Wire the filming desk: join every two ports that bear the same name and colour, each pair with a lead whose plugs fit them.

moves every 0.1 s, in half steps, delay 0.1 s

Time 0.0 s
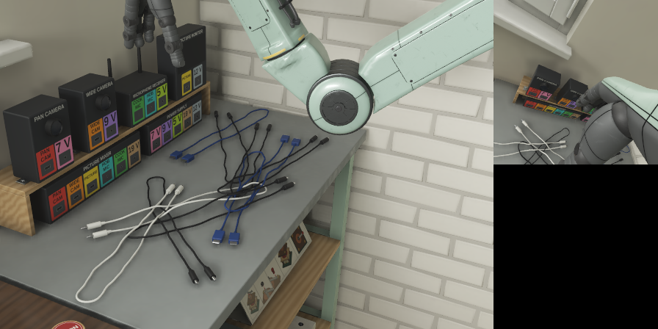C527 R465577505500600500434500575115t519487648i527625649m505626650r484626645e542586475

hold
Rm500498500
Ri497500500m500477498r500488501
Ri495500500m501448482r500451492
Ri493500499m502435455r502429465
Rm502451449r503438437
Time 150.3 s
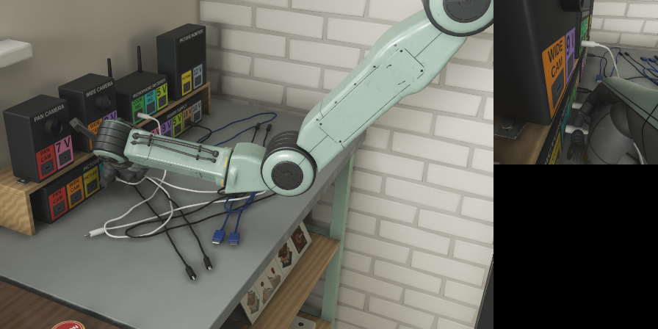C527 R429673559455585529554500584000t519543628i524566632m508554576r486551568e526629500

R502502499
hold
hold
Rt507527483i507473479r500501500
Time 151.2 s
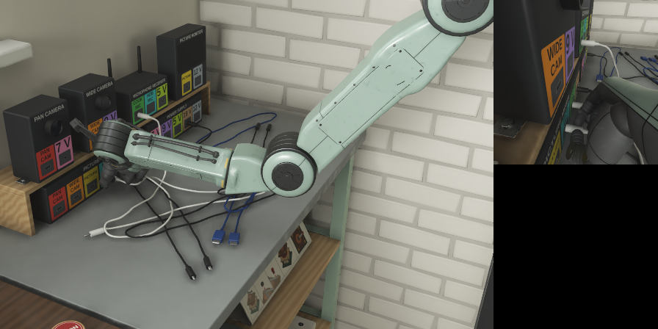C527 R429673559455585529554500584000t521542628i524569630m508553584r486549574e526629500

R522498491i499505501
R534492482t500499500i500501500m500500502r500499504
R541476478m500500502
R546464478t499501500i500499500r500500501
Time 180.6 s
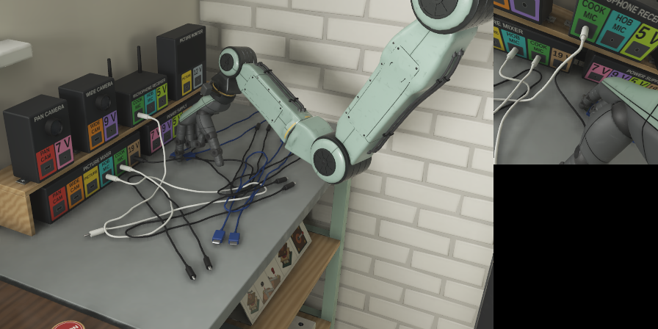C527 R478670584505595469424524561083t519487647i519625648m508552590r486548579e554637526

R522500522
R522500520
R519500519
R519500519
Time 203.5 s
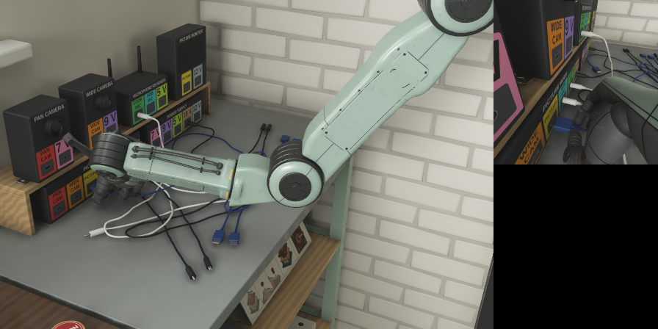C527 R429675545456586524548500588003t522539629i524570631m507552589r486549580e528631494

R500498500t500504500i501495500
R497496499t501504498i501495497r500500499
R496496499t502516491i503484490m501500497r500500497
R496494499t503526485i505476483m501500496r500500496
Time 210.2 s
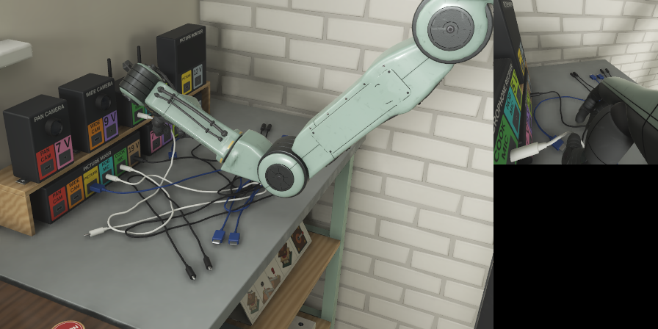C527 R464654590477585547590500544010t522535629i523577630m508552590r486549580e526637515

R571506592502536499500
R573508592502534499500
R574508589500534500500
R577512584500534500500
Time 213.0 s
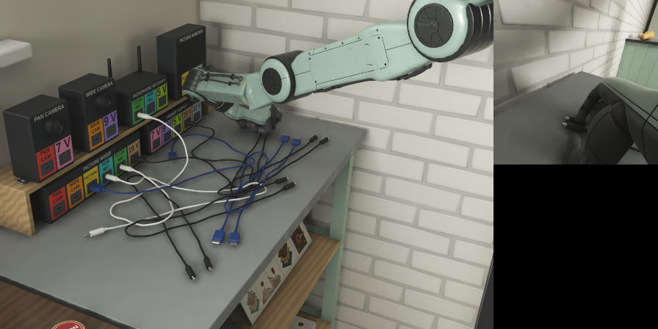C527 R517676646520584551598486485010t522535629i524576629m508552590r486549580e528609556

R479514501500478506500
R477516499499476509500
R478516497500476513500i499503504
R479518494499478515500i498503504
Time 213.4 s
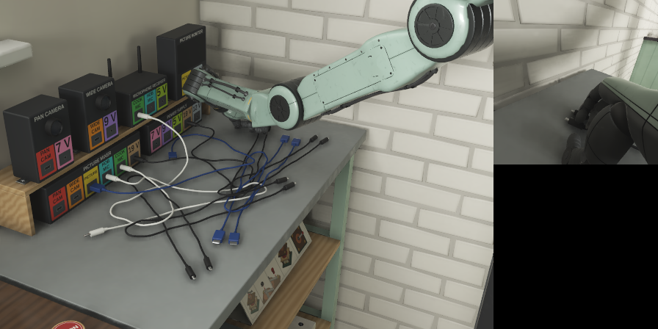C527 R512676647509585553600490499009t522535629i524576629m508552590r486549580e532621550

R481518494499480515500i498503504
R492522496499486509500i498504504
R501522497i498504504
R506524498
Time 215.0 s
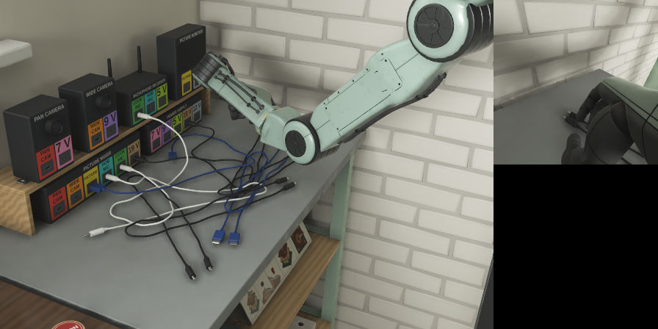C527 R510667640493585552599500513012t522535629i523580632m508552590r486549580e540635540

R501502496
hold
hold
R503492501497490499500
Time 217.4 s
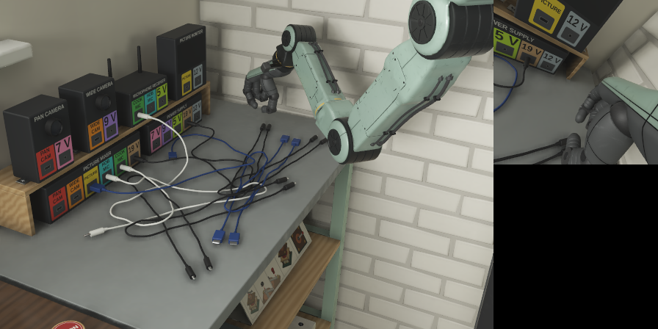C527 R517663645503600502434500576011t523535629i523578631m508552590r486549580e565638549

R506502506514436491500
R504506507513442494500
R504506507511452496500
R503508503508468497500
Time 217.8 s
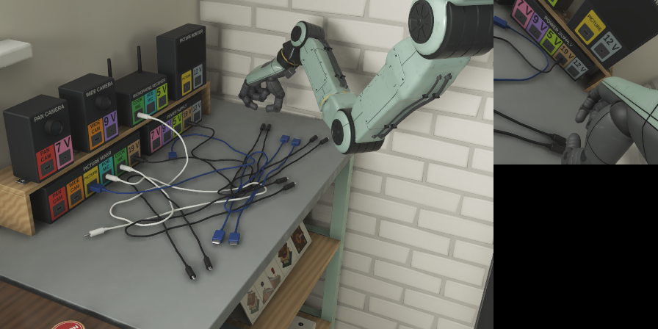C527 R518663647506599515407500537011t523535629i523578631m508552590r486549580e567635554

R503508503506482498500
R503506501
hold
R500500500500500500500
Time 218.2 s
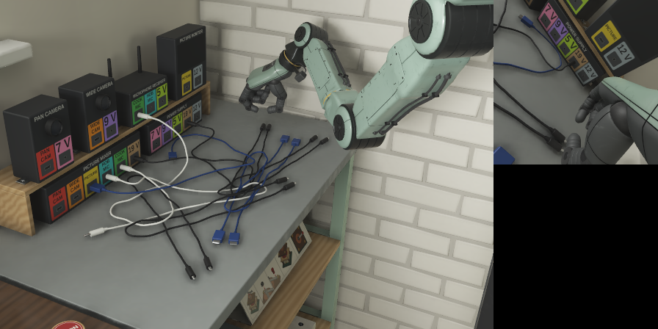C527 R519665648505598520402500521011t523535629i523578631m508552590r486549580e568634556

hold
hold
R496506495
R492514490499500498500
R491522484499500496500
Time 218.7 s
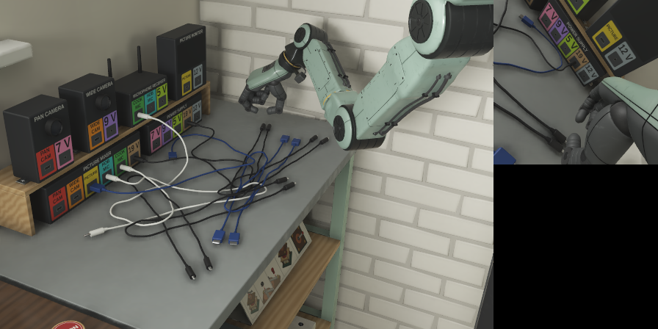C527 R518666647505598520402500521011t523535629i523578631m508552590r486549580e568634555

R487526479499498496500
R485530475498498494500
R485532475500500494500
R491530484
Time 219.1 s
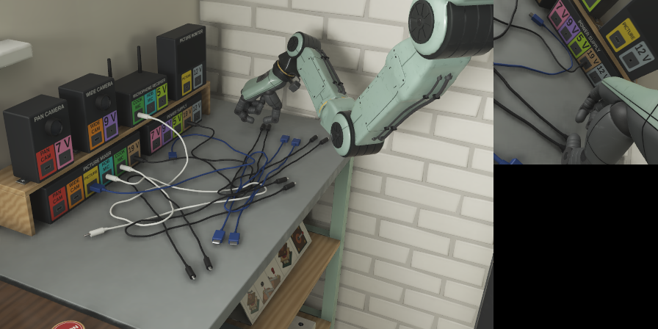C527 R515672643508598519402504520011t523535629i523578631m508552590r486549580e567636552

R496528495
R500522500
R501516502
R496508506
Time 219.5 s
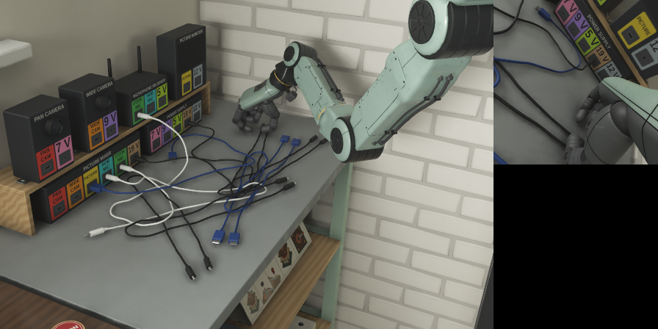C527 R515677641509598520402505520011t523535629i523578631m508552590r486549580e566638550

R491506509
R485504513
R480504517
R478504518499494498500
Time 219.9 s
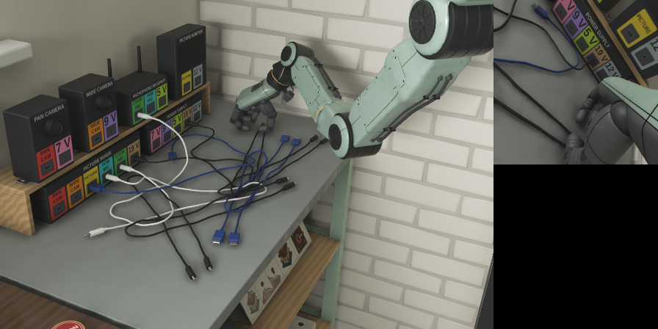C527 R512678644509598520402505520010t523535629i524576630m508552590r486549580e565637551

R480504517500490500500t499500500
R480504517500486500500i499502502
R481504519500482500500i499503502
R482504521500480500500
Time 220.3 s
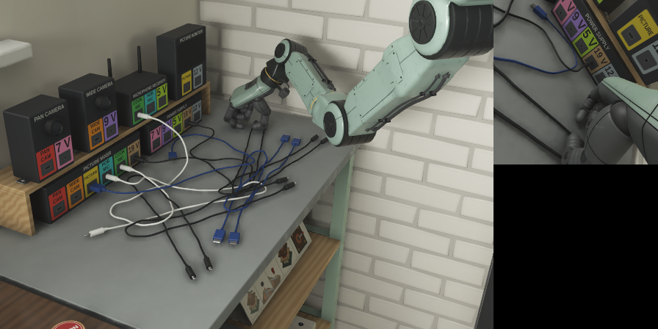C527 R508678647508598520401505512009t522535629i524576630m508552590r486549580e563632556

R484504520500482500500
R484504516500484500500i499503502
R487504511500486500500i499504502
R496500506500490500500
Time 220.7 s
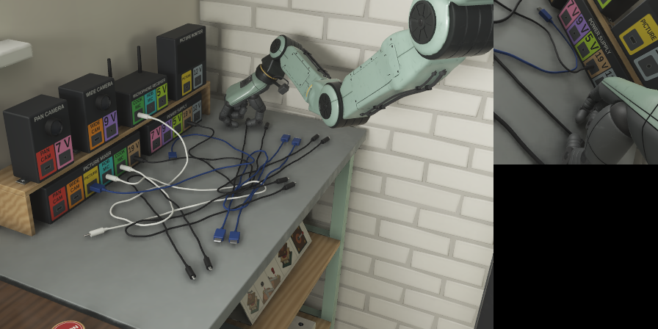C527 R504678651505598521400505498010t522535629i524576630m508552590r486549580e560624563

R504492501
R506480498i499503502
R504472499i500499500
R502478499i500498499
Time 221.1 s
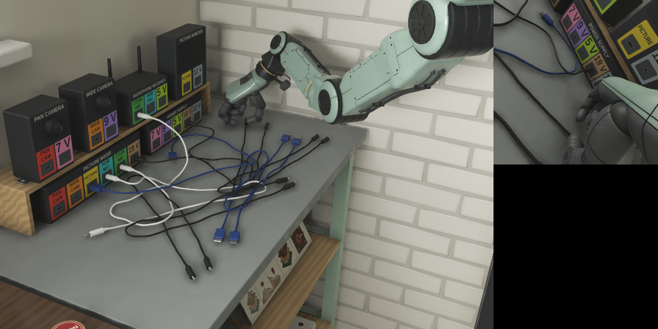C527 R504675651504598521400505495012t522535629i523580632m508552590r486549580e560622564

hold
Ri500498499
hold
R500498500500502500500
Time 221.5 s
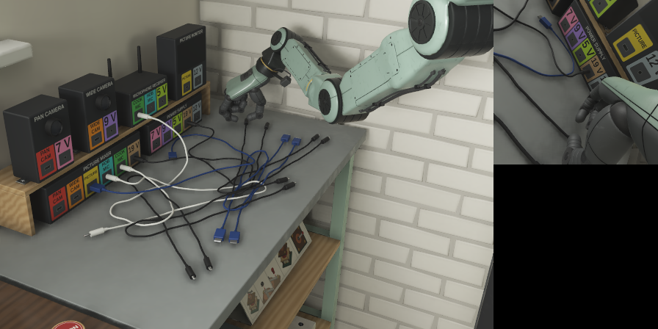C527 R504673651504598521400505495011t522535629i523578631m508552590r486549580e560622565

R502492499500512500500
R501488497500524500500
R501488497500540500500
R501490497500554500500
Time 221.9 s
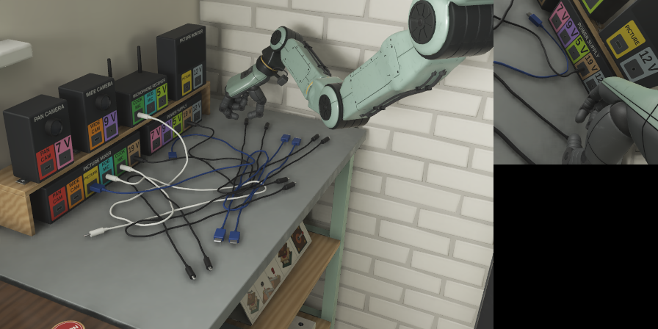C527 R505671651507598520401505509011t522535629i523578631m508552590r486549580e560624563

R501492496500564500500
R503492495502570499500
R503492497501570497500
R503492497500570500500
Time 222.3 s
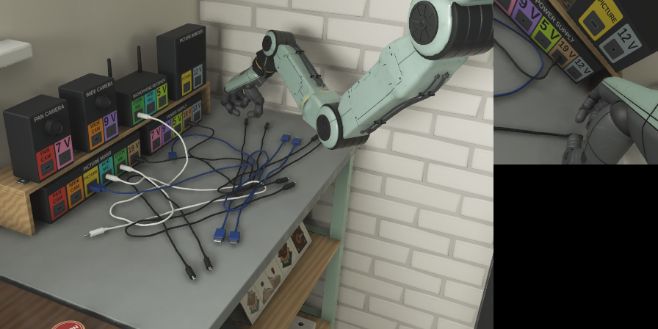C527 R506669650515598514417505555011t522535629i523578631m508552590r486549580e559632554

R503494495496570506500
R503496497491568511500
R503496497491566518500
R503496495494566521500
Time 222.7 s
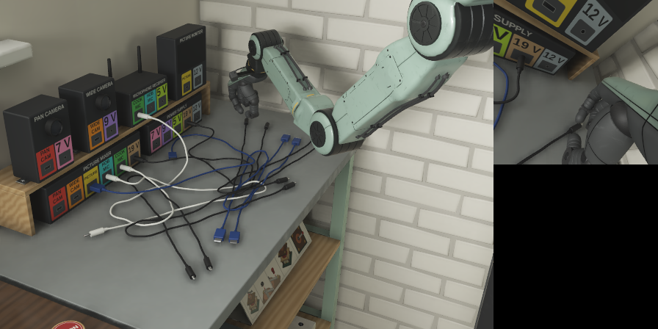C527 R507668649513599501456505589011t522535629i523578631m508552590r486549580e555634550

R503496495497566522500
R504496494497566524500
R504498494502566525500
R503500495504566524500
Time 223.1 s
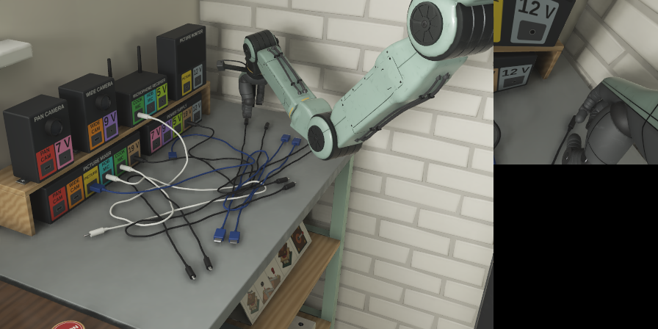C527 R507667647494600497504503600011t522535629i523578631m508552590r486549580e554636548

R501498496508566523500
R502498493511566520500
R501500491513566519500
R500498494515566518500
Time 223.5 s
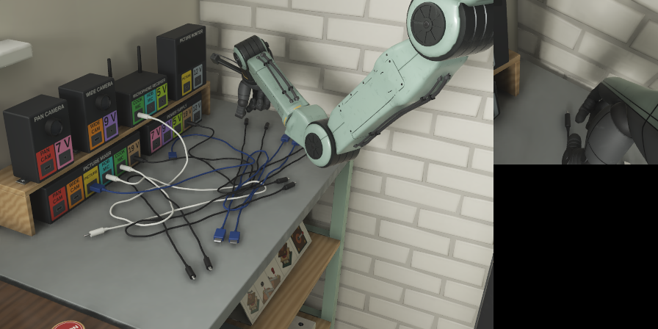C527 R507667647478597511552502585011t522535629i523578631m508552590r486549580e552638544

R498498494518564515500
R499500496519564513500
R499502496520564510500
R498500494522562508500
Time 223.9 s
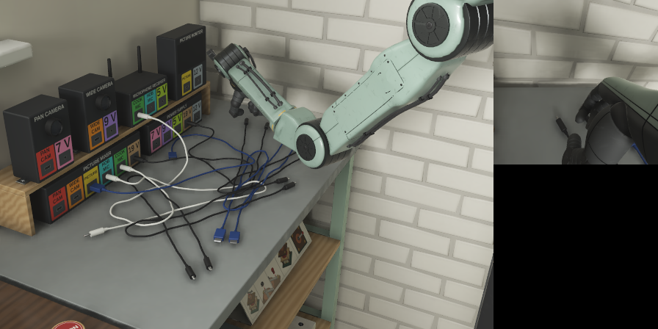C527 R507666647478591536586501551010t522535629i523578631m508552590r486549580e547637541

R496500495518558504500
R499502498511552503500
R500502500504538501500
R499504498502526499500
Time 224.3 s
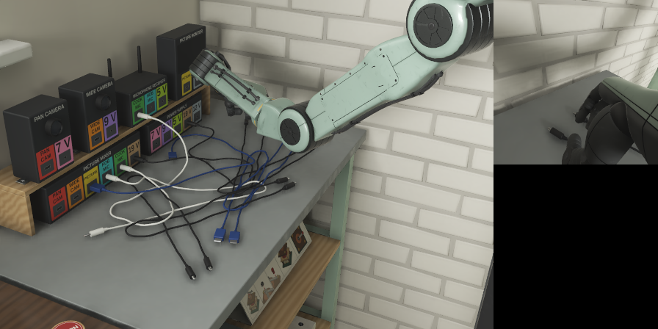C527 R507666647494585552599500511010t522535629i523578631m508552590r486549580e538629544

R499502498500514500500
hold
R500500500
hold
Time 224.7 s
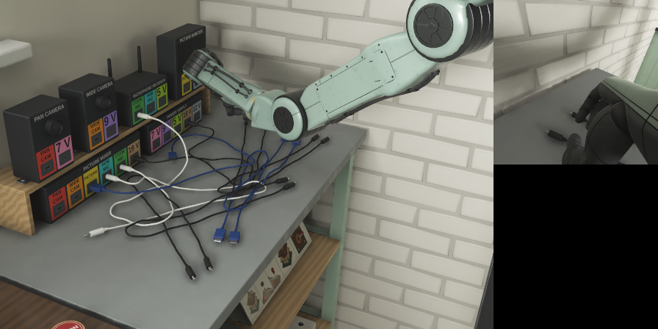C527 R507667646499585553600500503010t522535629i523578631m508552590r486549580e534624547

hold
R501494502498490501500
R501488504496480499500
R504488505491466499500
R504490505489452497500
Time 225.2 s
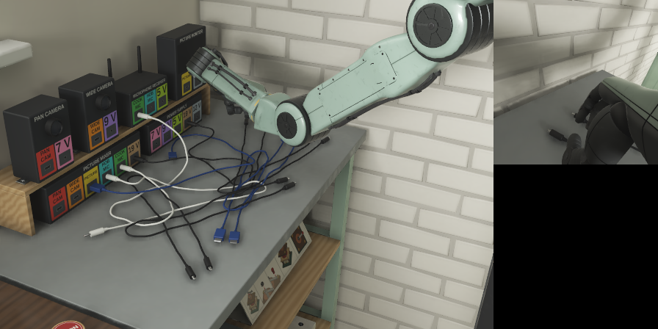C527 R507665647493586550599500513010t522535629i523578631m508552590r486549580e536627546

R504492507486442496500
R503494508485438494500
R503496509487436492500
R501496510489434491500
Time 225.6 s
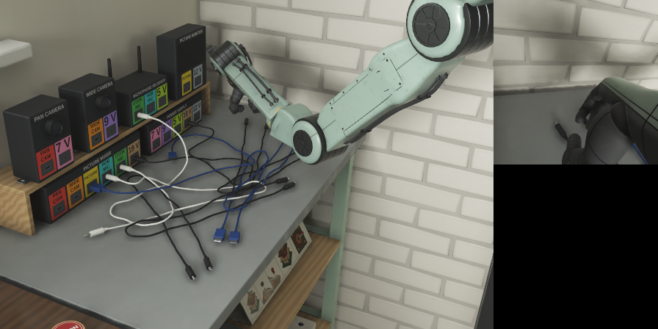C527 R507664648478592533584500555010t522535629i523578631m508552590r486549580e545635542

R501496510490434489500
R501496510489434487500
R501496510491434486500
R501496510494436487500
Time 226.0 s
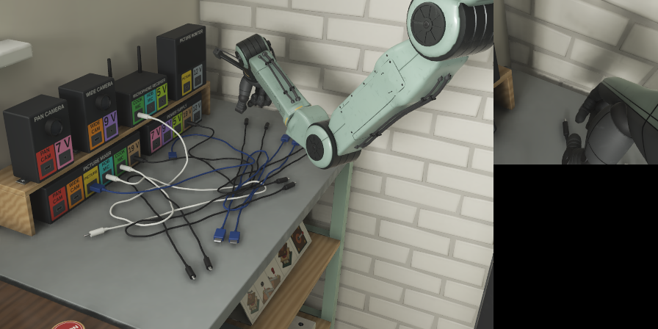C527 R507663649475596513546500589010t522535629i523578631m508552590r486549580e552638543

R501498508496436487500
R499498511499434484500
R499498511501434483500
R499498509501436485500
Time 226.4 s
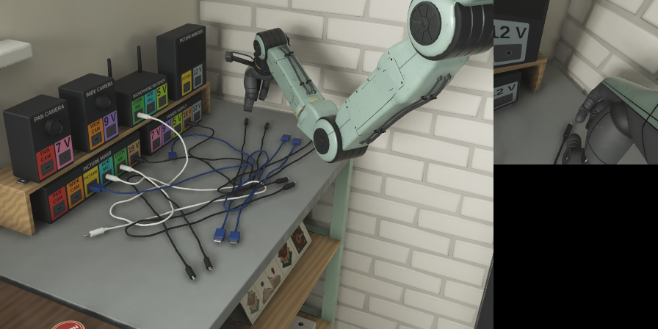C527 R507663651484599500498500600010t522535629i523578631m508552590r486549580e557637547

R499500509504436486500
R499500509504434486500
R499500509506434485500
R499500509508436487500
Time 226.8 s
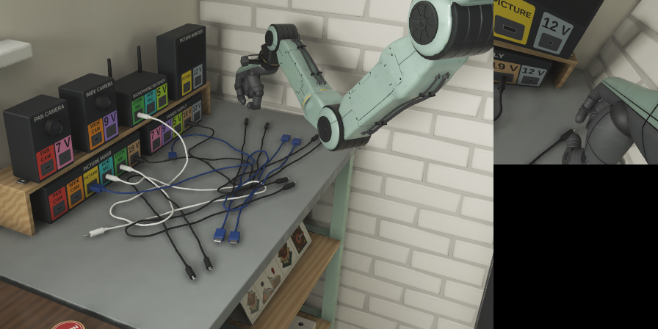C527 R507663653497600498450500587010t522535629i523578631m508552590r486549580e559633553

R498502507511436488500
R500502506513434489500
R500502506514434491500
R498502507513436494500
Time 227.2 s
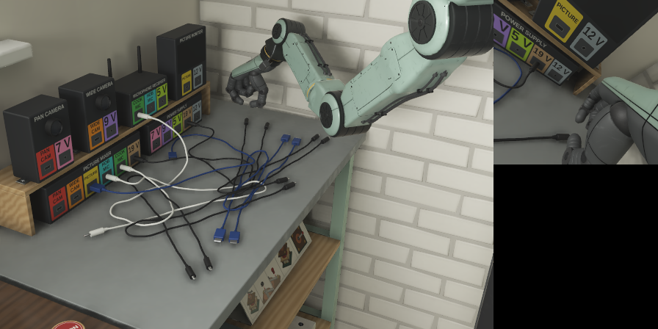C527 R508663655505600508415500552010t522535629i523578631m508552590r486549580e561628560

R498502507513442496500
R499504504512450498500
R499506503508464499500
R499506504506478500500
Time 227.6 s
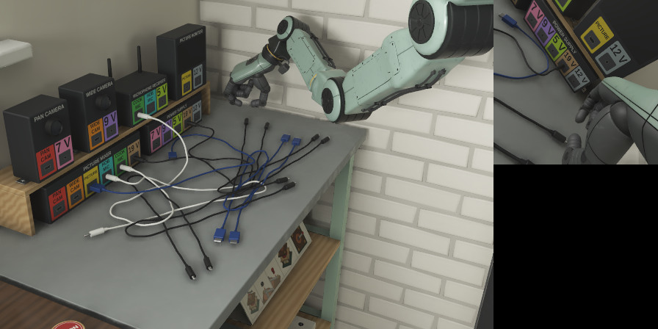C527 R507664657503598519401500514010t522535629i523578631m508552590r486549580e562622565

R501506504
R501502502500498500500
hold
hold
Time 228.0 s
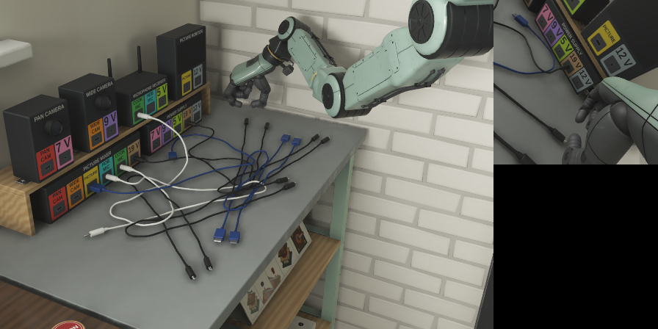C527 R507665657501598521400500507010t522535629i523578631m508552590r486549580e562620567

R501494497500512500500
R501490496500524500500
R500490494500540500500
R500494494500552500500
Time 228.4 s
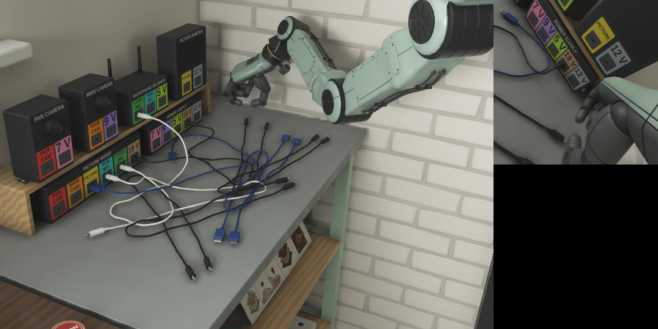C527 R507664657504598520402500519010t522535629i523578631m508552590r486549580e562622565

R499496492500562500500
R501496491499566498500
R501498491501568497500
R502498493502568499500
